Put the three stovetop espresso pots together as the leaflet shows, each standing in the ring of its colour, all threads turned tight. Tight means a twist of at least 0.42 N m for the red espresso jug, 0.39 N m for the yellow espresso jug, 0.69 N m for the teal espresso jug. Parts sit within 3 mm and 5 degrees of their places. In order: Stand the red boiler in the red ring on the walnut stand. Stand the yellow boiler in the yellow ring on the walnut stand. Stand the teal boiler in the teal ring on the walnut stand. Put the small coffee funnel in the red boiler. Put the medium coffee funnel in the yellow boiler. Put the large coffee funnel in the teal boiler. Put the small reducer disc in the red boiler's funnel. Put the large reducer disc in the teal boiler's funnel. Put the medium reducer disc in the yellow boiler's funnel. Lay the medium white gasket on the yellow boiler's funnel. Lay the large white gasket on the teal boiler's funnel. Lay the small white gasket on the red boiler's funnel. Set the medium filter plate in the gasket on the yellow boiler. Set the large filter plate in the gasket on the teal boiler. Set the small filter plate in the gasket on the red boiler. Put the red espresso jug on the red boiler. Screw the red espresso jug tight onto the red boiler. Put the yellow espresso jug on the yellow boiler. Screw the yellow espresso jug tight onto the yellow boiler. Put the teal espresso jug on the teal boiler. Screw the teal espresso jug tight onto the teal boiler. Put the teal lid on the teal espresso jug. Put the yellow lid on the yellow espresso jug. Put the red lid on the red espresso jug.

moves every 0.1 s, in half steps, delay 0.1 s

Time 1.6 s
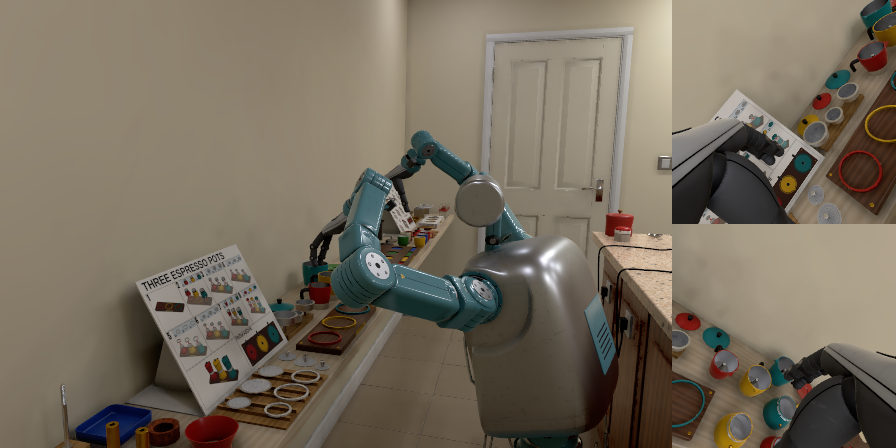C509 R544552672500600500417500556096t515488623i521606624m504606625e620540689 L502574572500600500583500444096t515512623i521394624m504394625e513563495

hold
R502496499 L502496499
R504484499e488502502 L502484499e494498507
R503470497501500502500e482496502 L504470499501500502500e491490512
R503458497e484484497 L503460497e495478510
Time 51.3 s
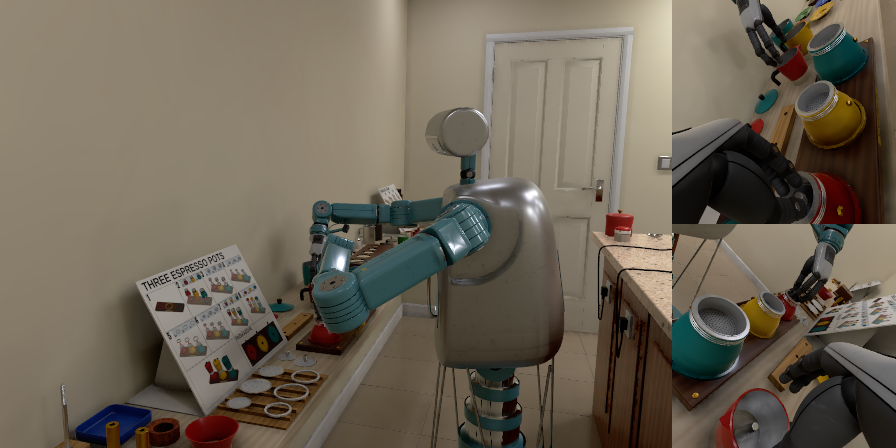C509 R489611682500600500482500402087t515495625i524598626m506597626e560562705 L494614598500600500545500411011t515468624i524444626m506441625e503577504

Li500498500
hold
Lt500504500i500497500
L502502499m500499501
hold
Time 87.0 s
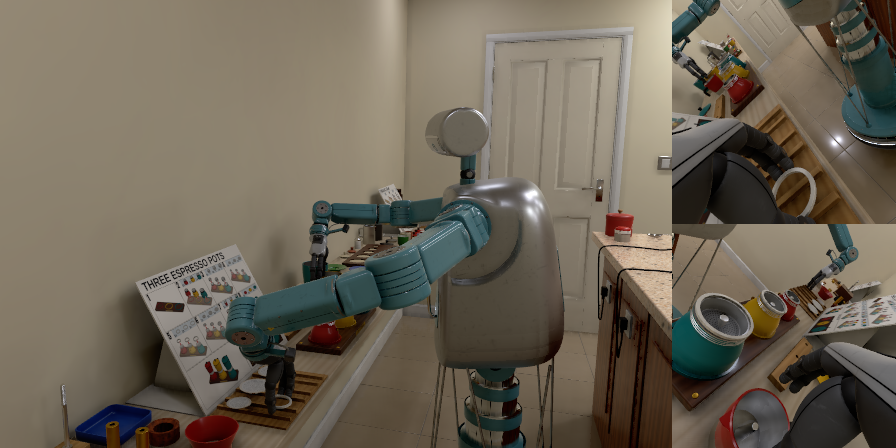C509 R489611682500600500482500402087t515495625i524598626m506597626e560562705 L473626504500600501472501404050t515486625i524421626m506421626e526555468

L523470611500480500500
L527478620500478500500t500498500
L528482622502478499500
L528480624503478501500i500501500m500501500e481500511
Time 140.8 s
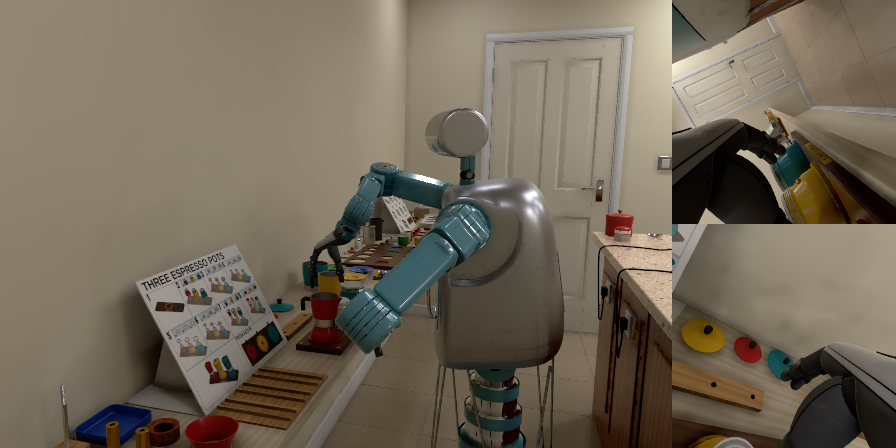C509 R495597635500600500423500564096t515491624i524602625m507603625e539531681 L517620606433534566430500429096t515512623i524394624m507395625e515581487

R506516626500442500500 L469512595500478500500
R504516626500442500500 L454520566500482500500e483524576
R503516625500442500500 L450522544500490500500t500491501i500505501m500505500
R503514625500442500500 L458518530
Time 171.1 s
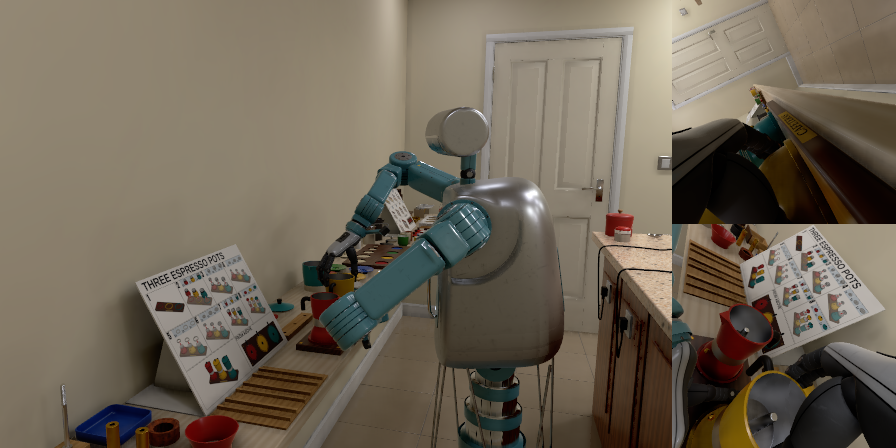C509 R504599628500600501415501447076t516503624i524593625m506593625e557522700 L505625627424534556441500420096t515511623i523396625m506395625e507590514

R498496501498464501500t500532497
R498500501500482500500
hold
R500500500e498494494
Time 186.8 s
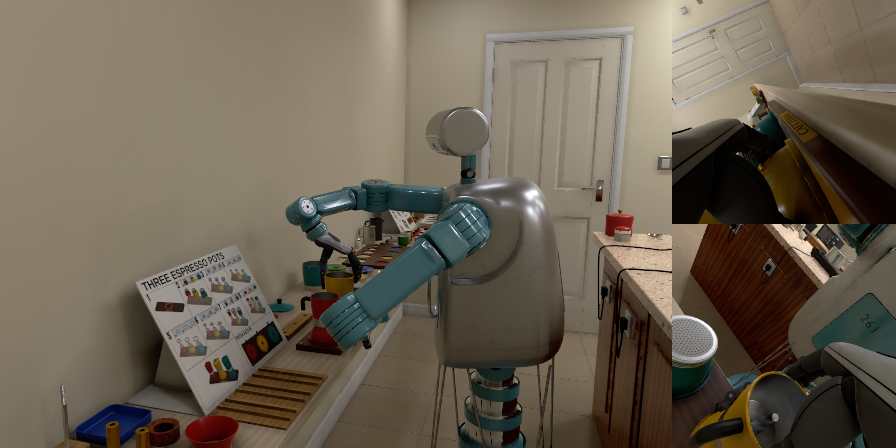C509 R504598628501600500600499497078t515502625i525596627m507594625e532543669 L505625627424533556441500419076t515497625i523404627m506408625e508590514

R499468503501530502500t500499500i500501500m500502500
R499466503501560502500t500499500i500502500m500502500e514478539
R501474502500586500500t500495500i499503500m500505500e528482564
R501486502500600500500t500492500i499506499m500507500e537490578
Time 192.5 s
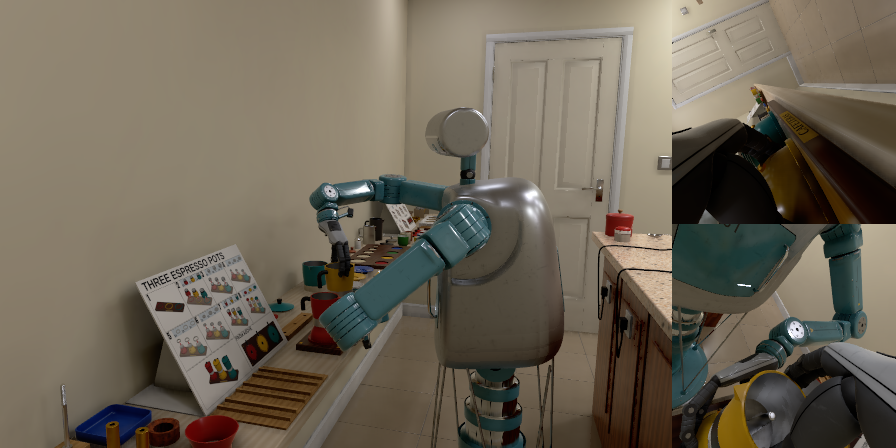C509 R503591629500600500527499404075t515503625i524594626m507593625e548540696 L505625627424533556441500419076t514497624i523403627m506408626e507590514

R437498521500518500500e484496480
R424498526501522502500e477496472
R422504526501522502500e476506470
R432514523500518500500e476512468
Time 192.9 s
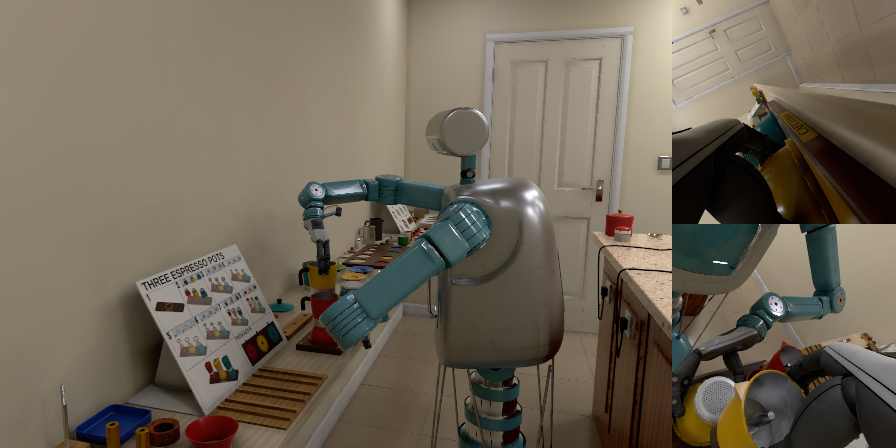C509 R489590634500600500514500401075t516503625i523594626m506593625e545540692 L505625627424533556441500419076t514497624i523403627m506408626e507590514

R458528513501512502500e482514479
R484536504e496518495 Lt503458494
R498526501e501514502
R501508502500500500500e501506502
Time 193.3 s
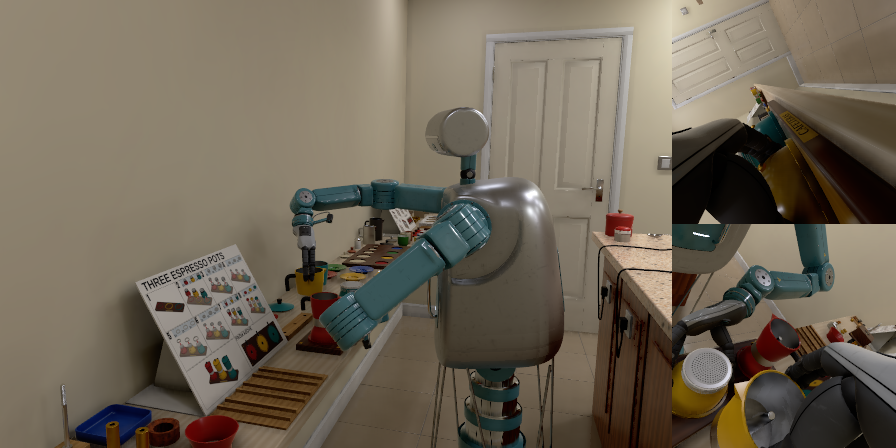C509 R482597636500600500506500400075t516503625i523594626m506593625e541543688 L505625627424533556441500419076t514497625i523403627m506408626e507590514

Rt501537496e500498500
hold
hold
R500484500500496500500
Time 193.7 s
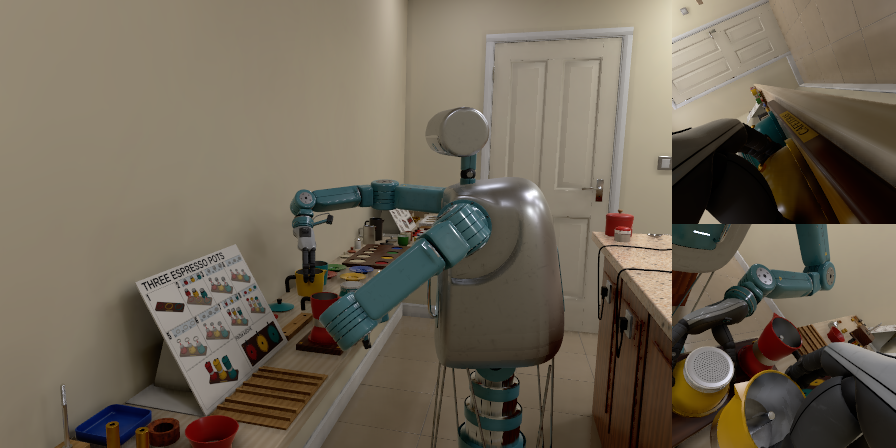C509 R482597637500600500506500400075t516503625i523594626m506593625e541544688 L505625627424533556441500419076t515497625i523403627m506408625e507590513

R504468499500494500500
R530468489500494500500
R562478477500496500500e529478538
R579490471e535480545
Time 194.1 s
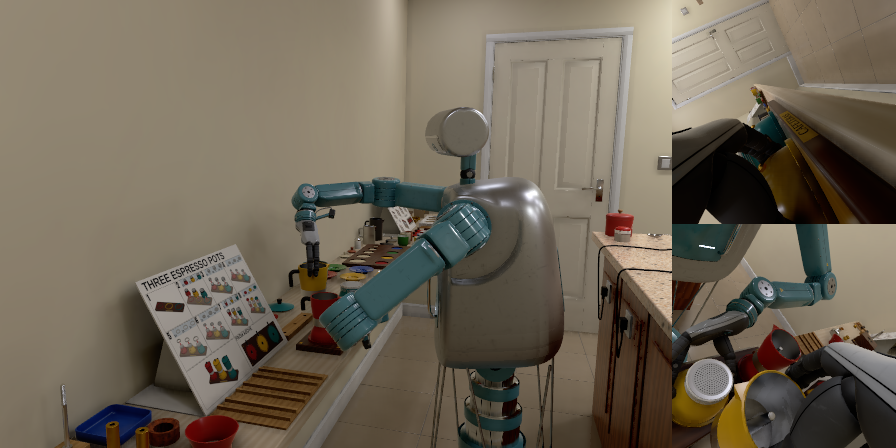C509 R486592635500600500510500401075t516503625i523594626m506593625e542542689 L505625627424533556441500419076t515497625i523403627m506408625e507590514

R581498470e533484539
R566504476t500537496
R543508484
R521506494
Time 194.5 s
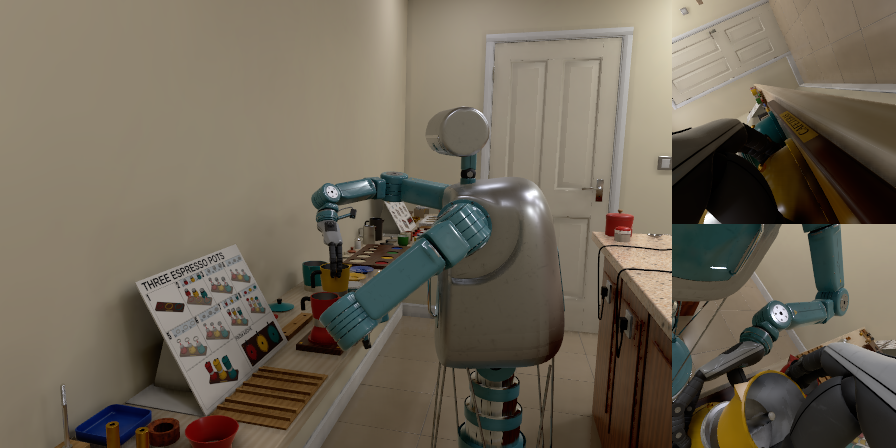C509 R501591629499600500510500401075t515503625i523594626m506593625e549538697 L505625627424533556441500419076t515497625i523403627m506408625e507590514

hold
R500498500
hold
hold
hold
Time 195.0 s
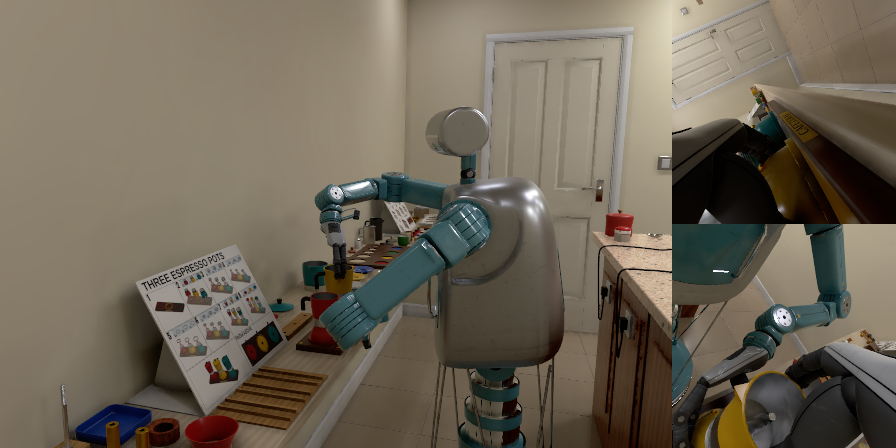C509 R503592628500600500510500401075t514503625i523594626m506593625e550539698 L505625627424533556441500419076t515497625i523403627m506408625e507590514

R503506501
R505512502501502502500
R503516503
R501516502
R500514500
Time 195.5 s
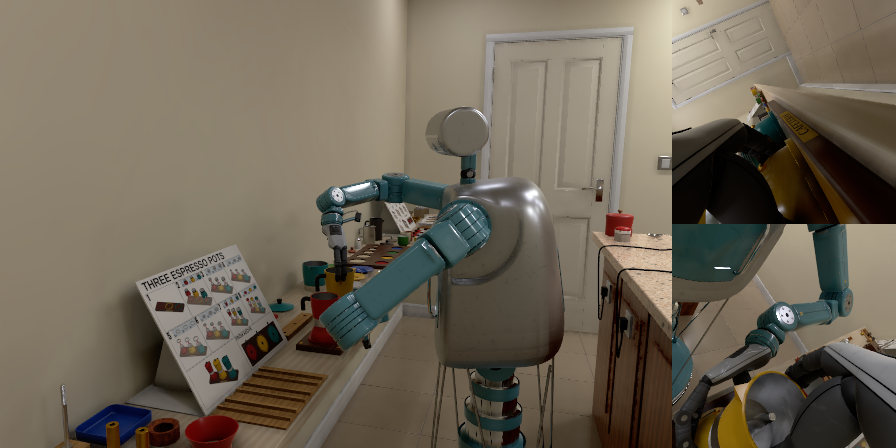C509 R503594628499600500510500400075t514503625i523594626m506593625e551539699 L505625627424533556441500419076t515497625i523403627m506408625e507590514

R499512498
R499508496t503537496
R499502496
R497500499
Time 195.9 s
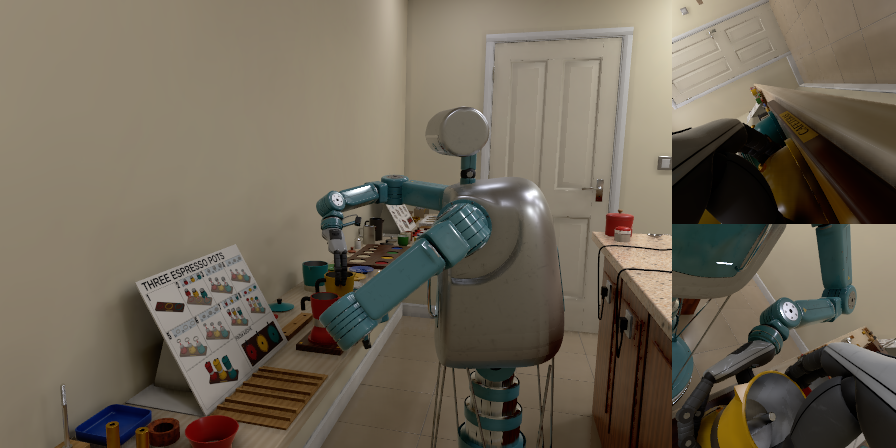C509 R503597628499600500510500400075t514503625i523593626m506593625e550541699 L505625627424534556441500419076t516497625i523403627m506408625e507590514

R496498501
R497498503
R498498505
R500498506
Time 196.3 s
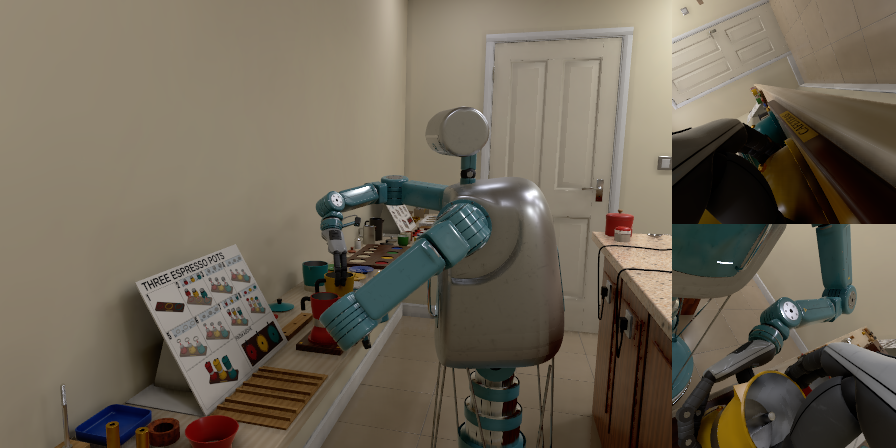C509 R503597628499600500510500400075t515503625i524593626m506593625e550541699 L505625627424533556441500420076t516497625i523403627m506408625e508590513

R502498506501502502500
R505498502
R506498500
R503498497
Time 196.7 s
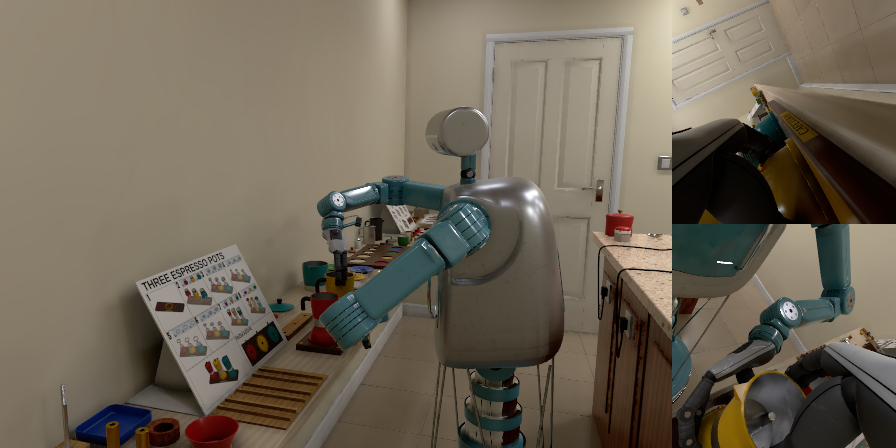C509 R504597629498600499509499400075t515503625i523593626m506593625e551541700 L505625627424533556441500420076t515497625i523403627m506408625e507590514

R501498496
R498498494
R496498495
R497498499 Lt500458493
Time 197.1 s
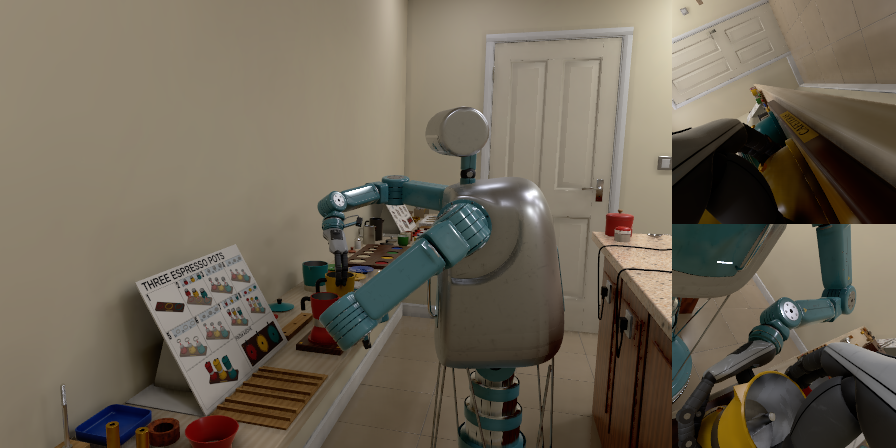C509 R504597628498600500509500400075t515503625i523593626m506592626e551541700 L505625627424533556441500419076t515497625i523404627m506408625e507590513

R499500503
R499502503
R501506502
R500506500
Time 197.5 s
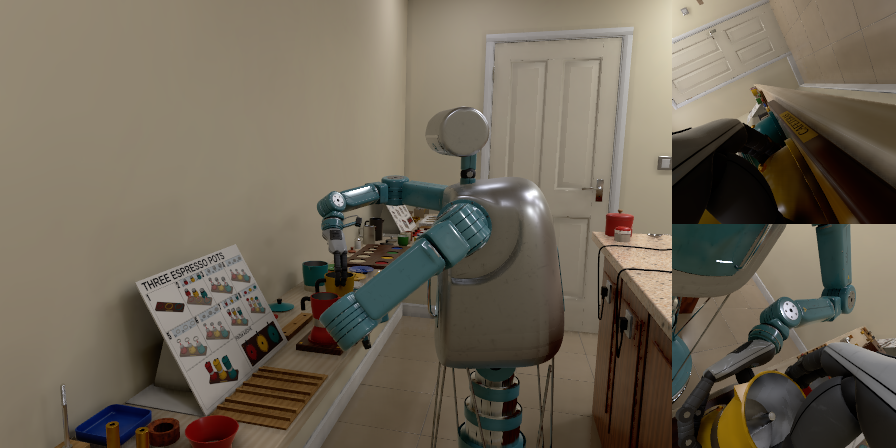C509 R503597628498600500509500400075t515503625i523593626m506593625e551542699 L505625627424534556441500420076t515497625i523404627m506408625e508590513

hold
hold
R500506500500518500500e510490509
R501506502500540500500
R499506503502560499500
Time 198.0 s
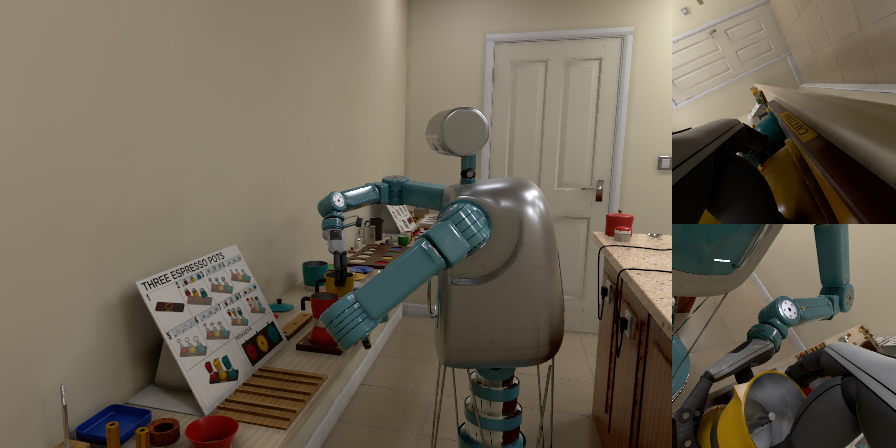C509 R503597628498600500504500400075t515503625i523593626m506592625e552541700 L505625627424534556441500420076t515497625i523404627m506408625e507590513

R499506503502574499500e529444515
R499506503500576500500e524422502
R499506503500570500500
R501506502501564497500e506450487
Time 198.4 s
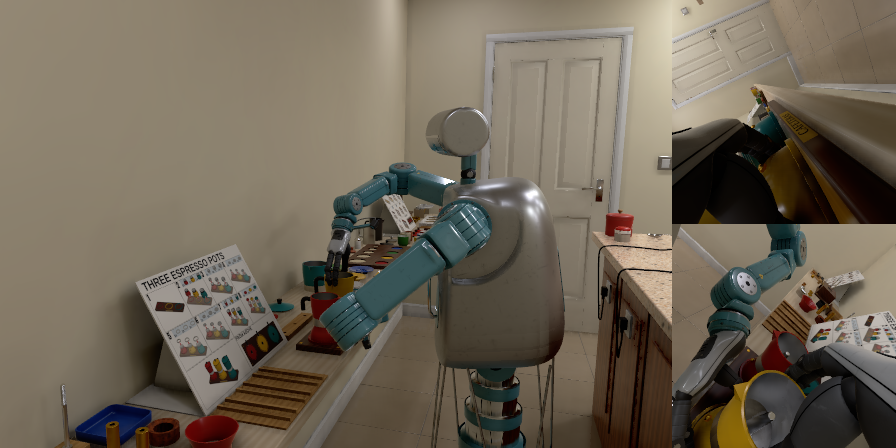C509 R503597629498600501456500410075t516503625i524593626m506592625e558530703 L505625627424533556441500420076t515497625i523404627m506408625e507590513

R501506502501562497500
R501506502500566500500e496494495
R501506502502572499500
R499506503502578499500
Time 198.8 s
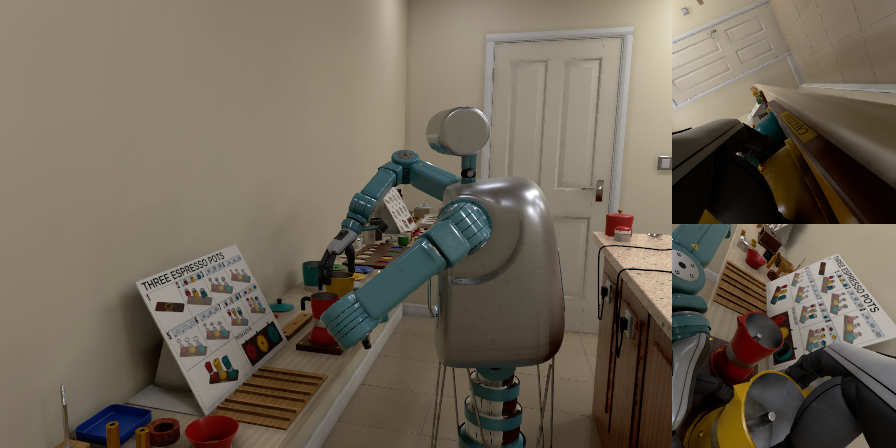C509 R504597629499600501420500440075t515503625i523593626m506592625e558523701 L505625627424533556441500420076t515497625i523404627m506408625e508590513

R499506503502590499500
R499506503500600500500e446494439
R499506503500604500500
R499504503502606499500
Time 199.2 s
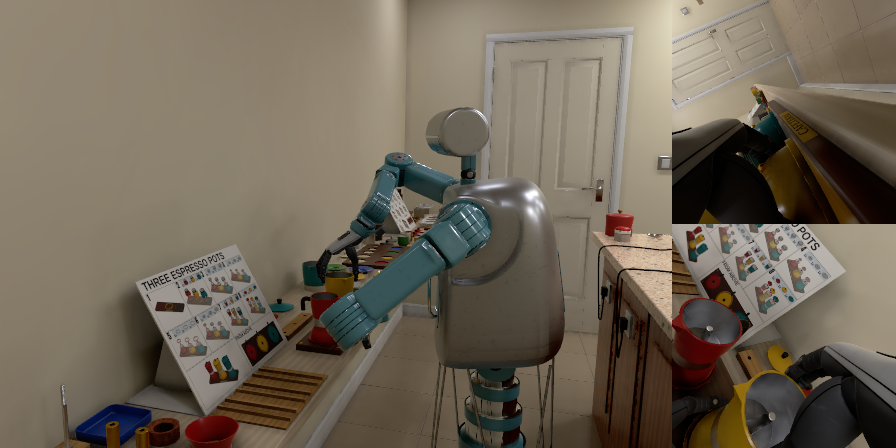C509 R504597629500600501400500500075t515503625i523593626m506592625e551523694 L505625627424533556441500419076t515497625i523404627m506408625e507590513

R499504503502606499500e444504412
R499506503502600499500
R501504502502584499500
R499506503502562499500t502525499i499486501m500488499
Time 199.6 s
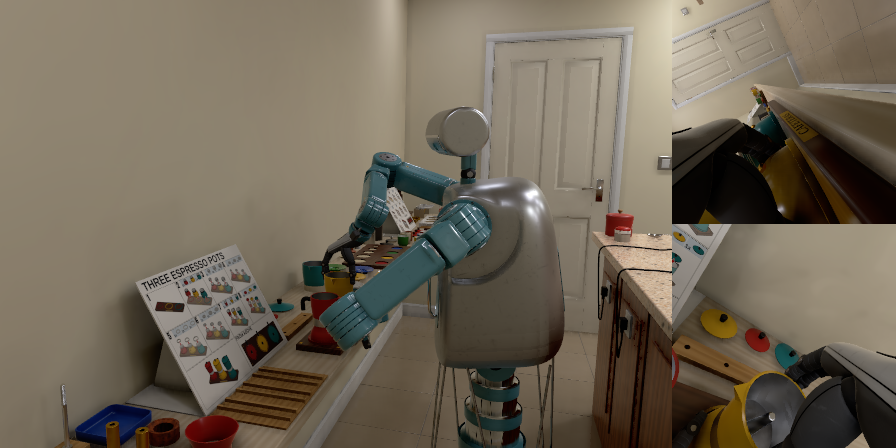C509 R504597629501600500428501569075t515503625i523593626m506592625e539524677 L505625627424533556441500420076t515497625i523403627m506408625e507590514

R499504503503534501500t500506500i500497500m500497500
R499498503503506501500t500499500i500501500m500501500
R496482501501482502500t500499500i500502500m500502500e508482510
R497468499499458503500t500499500i500502500m500502500e523466528
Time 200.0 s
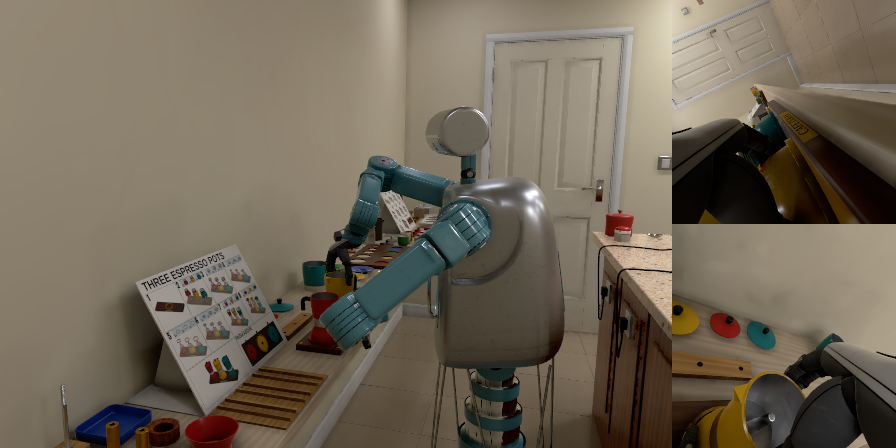C509 R504597629501600501449500586078t514500624i524594625m506593625e536526672 L505625627424534556441500420076t515497625i523404627m506408625e507590514

R499466498498424501500t500500501i500502500m500502500
R500476500499398498500t500495500i500506500m500507500
R501488502499388498500t500493500i500504501m500508500e559504598
R501496502498388501500i500505500e567510595
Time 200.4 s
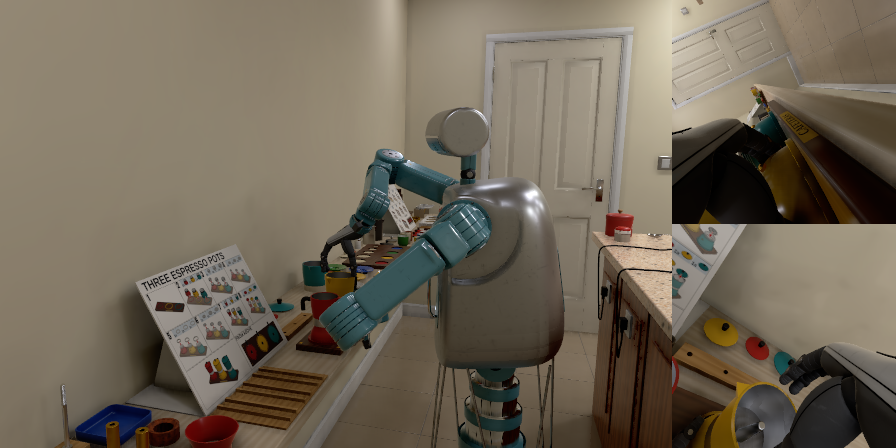C509 R504591628500600501413500549085t515498625i524598625m506597626e544521683 L505625627424534556441500419076t514497625i523404627m506408625e507590514

R501502502498390501500
R501502502499396498500t501499500e559514568
R501502502499408498500e544506544
R498500501498420501500
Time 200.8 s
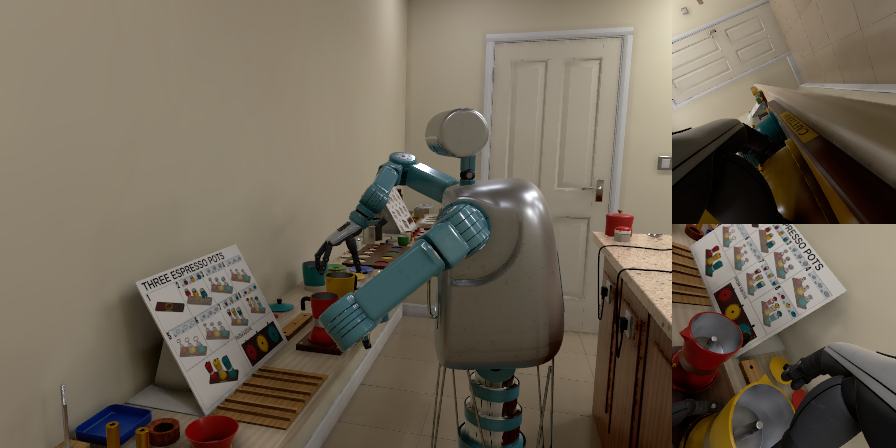C509 R504591629501600501407501463096t515491624i524603625m506603626e559524702 L505625627424534556441500419076t514497625i523404627m506408625e507590513

R498500501497426499500
R499502503497428499500
R496500501498428501500e490568512
R498500501500428500500e479596508
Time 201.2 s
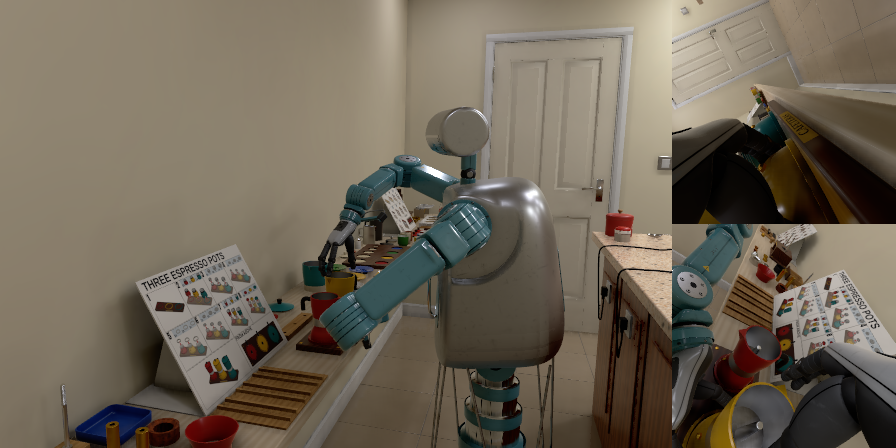C509 R504591628501600501435501424096t515491624i524603625m506603626e560527704 L505625627424534556441500419076t514497625i523404627m506408625e507590514

R499502503500416500500e465590487 Li498513502
R499502503500402500500
R500502500500392500500
R500502500500386500500
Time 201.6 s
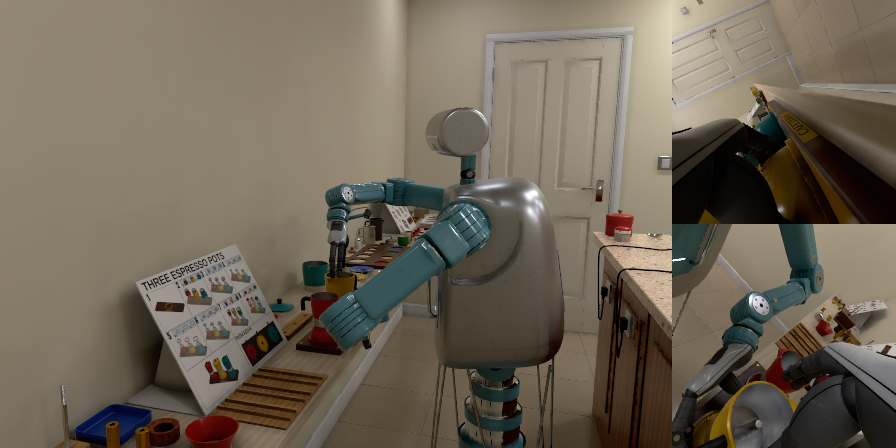C509 R504591629500600500492500400096t515491624i524603625m506603626e554544702 L505625627424534556441500419076t514497625i523403627m506408625e507590513

R498502501500384500500e433506416
R497500499503384501500e436486406
R497500499503386501500
R500502500503386501500e456470408
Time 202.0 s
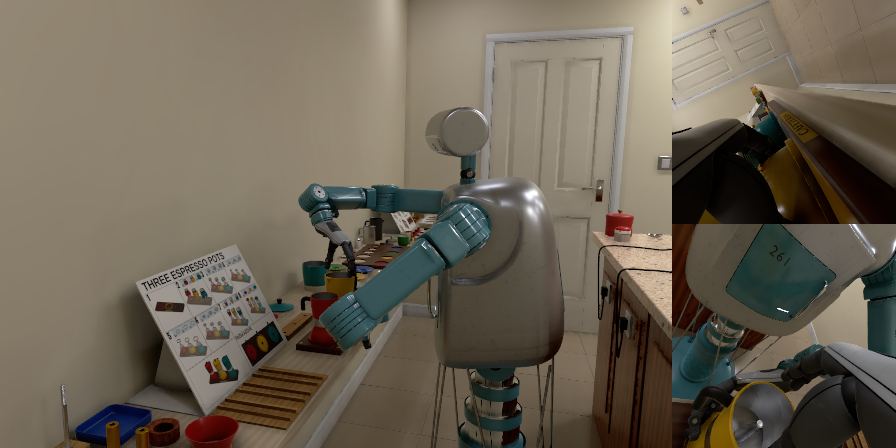C509 R504591629500600499570499429096t515491624i524603625m506603626e540547686 L505625627424534556441500419076t514497625i523403627m505408625e507590514

R500508500503402501500e470454424
R498514501505426502500t500501500i500501500e481464443
R497524503505456502500t500506500i500496500m500494500e490486467
R497530503503482501500t500512500i500490500m500489500e498502488
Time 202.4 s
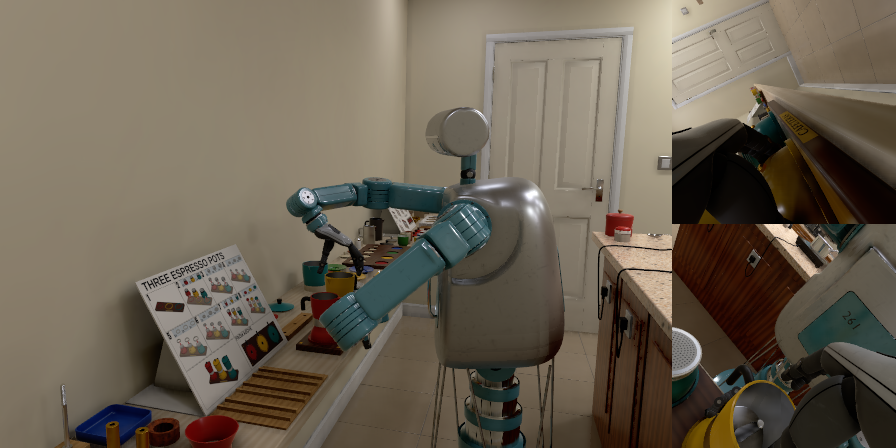C509 R504592628501600499600499492096t516491624i524603625m506603626e533541670 L505625627424534556441500419076t514497625i523403627m505408625e507590514

R499526503m500489500
R501516502t500505500i500501499m500490500
R501510502t500508502i500501501m500495500
R499506503t500525503i499493503m500489499
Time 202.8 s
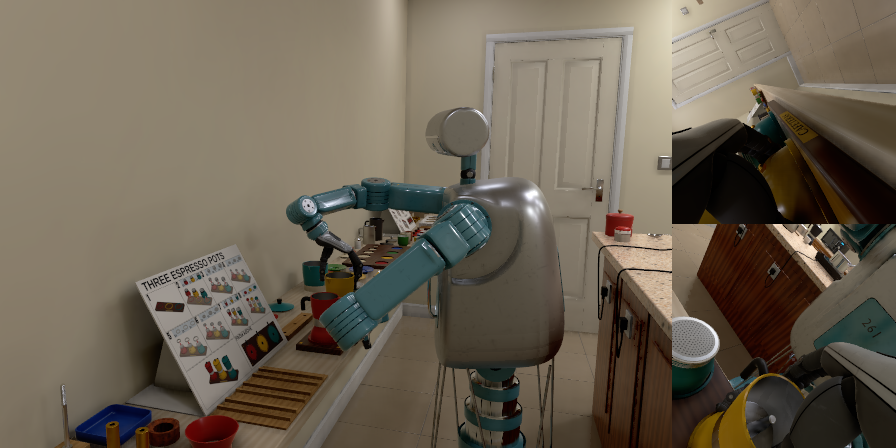C509 R504597628500600500600500500080t515499624i524595626m506594625e532542668 L505625627424534556441500419076t515497625i523403627m505408625e507590513

Rt501539500i499484503m500484498
Rm500483498
Rt502537497i499482502m500480498
R500506500500514500500
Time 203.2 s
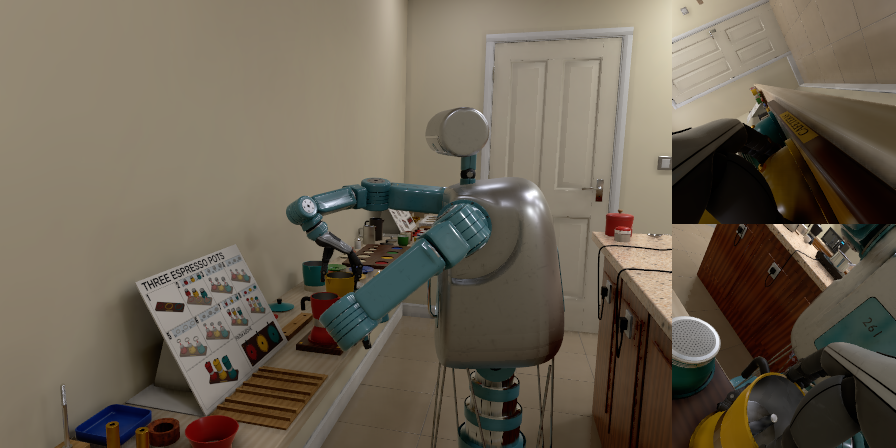C509 R504597628500600500600500500078t515502626i524597627m506594625e532542668 L505625627424534556441500419076t515497625i523403627m505408625e507590514

R500506500500534500500
R499506503501562502500
R499506503501590502500e527500567
R499506503501608502500
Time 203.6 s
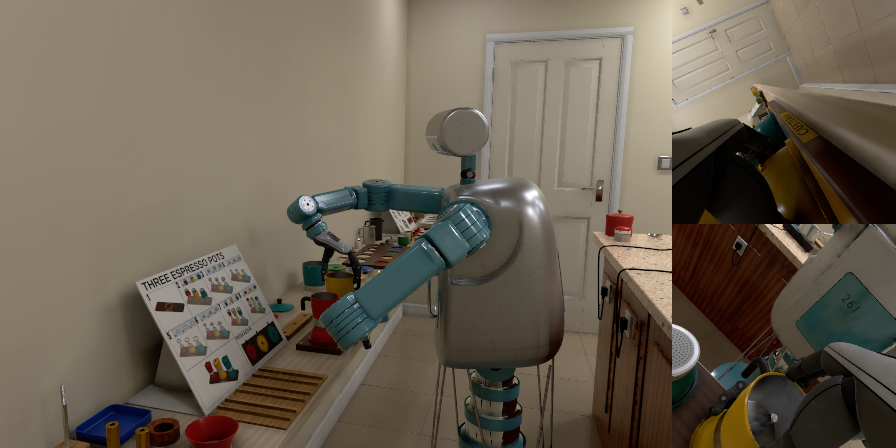C509 R504597628501600500594500467077t516503626i524596627m506594625e533543673 L505625627424534556441500419076t515497625i523403627m505408625e507590513

R501506502501614502500e549494593
R499506503501614502500
R499506503501614502500e566482587
R499506503501614502500
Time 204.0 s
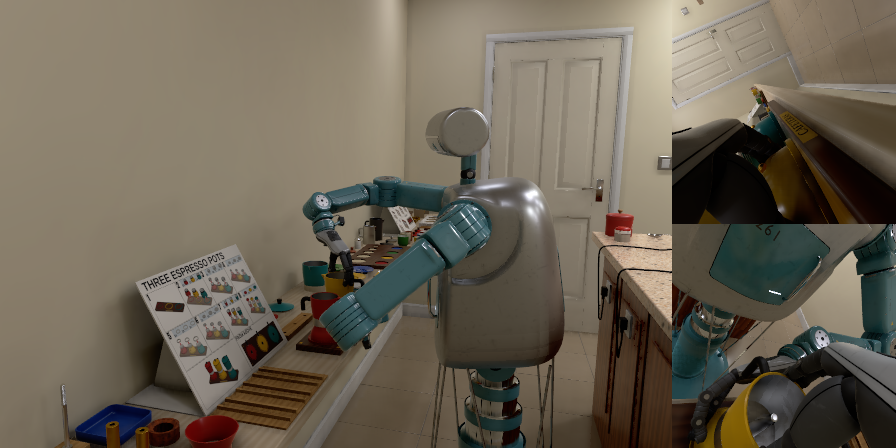C509 R504598629501600500540500408077t516503626i524596627m506594625e543542691 L505625627424534556441500420076t515497625i523403627m505408625e507590513

R498506501501614504500e563448556
R498506501501600502500e546424526
R499506503501576502500 Lt499458493i500512502m502522497
R499506503502562499500t499535498
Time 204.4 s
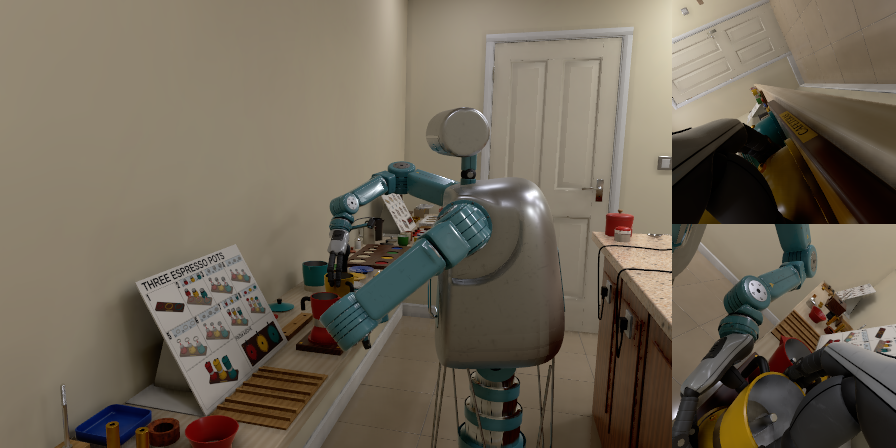C509 R504598628500600499465499406077t517503626i524596627m506594625e556531702 L505625627424533556441500420076t515497625i523403627m505408625e507590513

R498506501502558499500
R499506503502554499500
R501506502503550497500e498446465
R501506502503548497500e495496493
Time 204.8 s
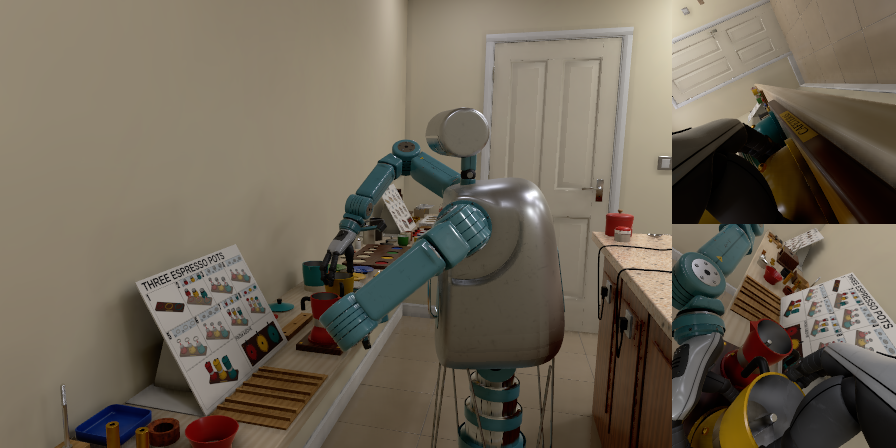C509 R504598628499600499431499427077t516503626i524596627m506594625e559514697 L505625627424533556441501420076t515497625i523403627m506408625e507590513

R499506503502548499500e492532514
R499506503502550499500e487548516
R499508503501570497500 L501502502498500501500
R497508503501596497500
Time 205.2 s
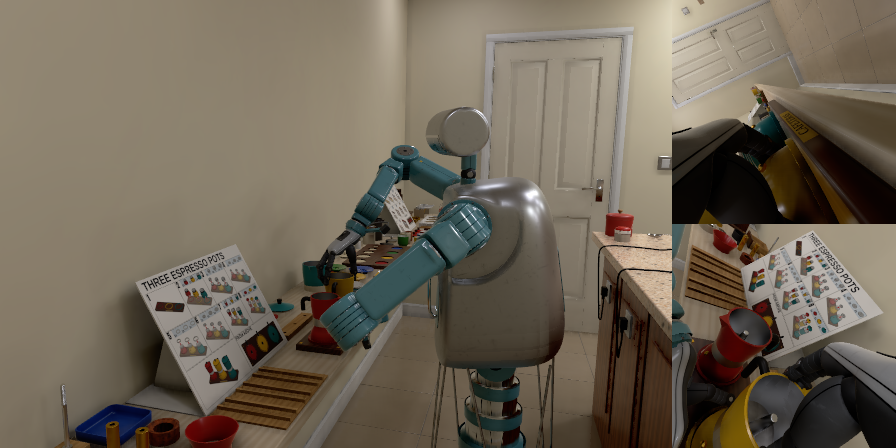C509 R504598628499600500409499457077t516503626i524596627m506594625e558518699 L505625627424534556441501420077t515497625i524403627m506408625e508590513

R499508503501610497500
R499508503501614497500
R499508503501614497500e435502404
R499508503501612497500e443504404
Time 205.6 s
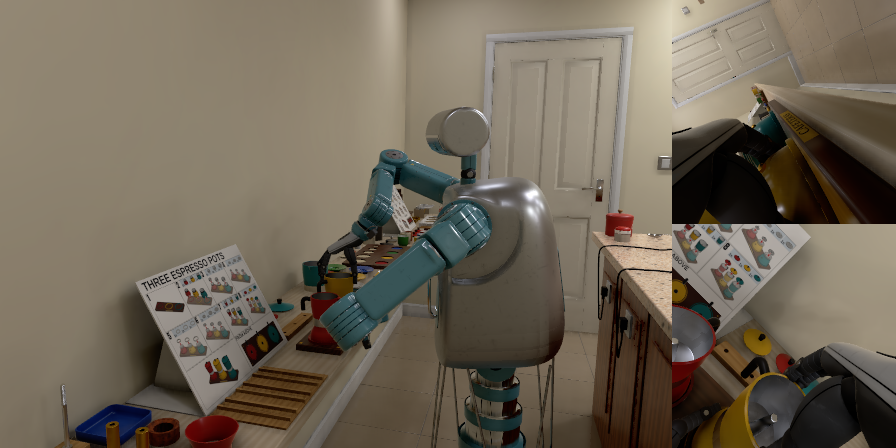C509 R504598628500600499406500535077t515503626i524596627m506594625e547522688 L505625627424534556441501419076t514497625i524403627m506408626e508590513

R501508502502598499500e456514420
R501508502502580499500t501530499i498487502m500483499e466518442
R499506503501548497500t500513501i499495501m500493500e482512464
R499504504501518497500t500499500i501500500m500501500
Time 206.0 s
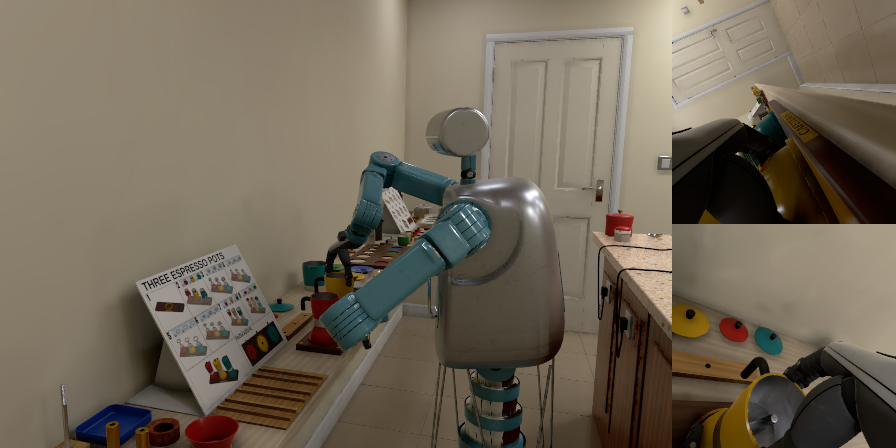C509 R504598628499600500447500585078t515502626i524596627m506594625e537523672 L505625627424534556441501419076t514497625i524403627m506408626e507590513

R501490504500492500500i500501500
R501474502500472500500t501499501i500501500m500502500
R498466501500440500500t500499501i500501500m500502500 Lt503458494i498513502
R500472500499408498500t500499500i500501500m500502500e544476569
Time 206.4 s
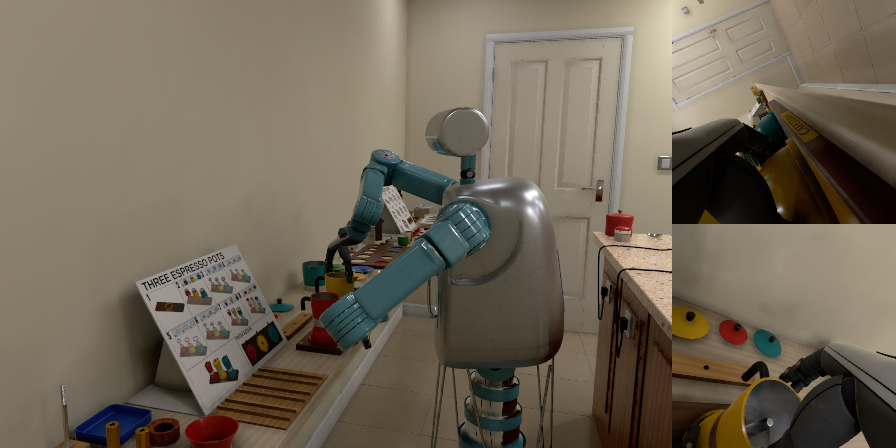C509 R504594628500600500437500578084t516498626i524598627m506597625e538521673 L505625627424534556441501419076t513497624i524403627m506407626e507590513

R501484502500394500500t499500500e554492589
R501494502500390500500t500497500i500501500m500506500e560506593
R500500500497388499500t500495499i500502499
R500500500497390499500t500495499i500503499
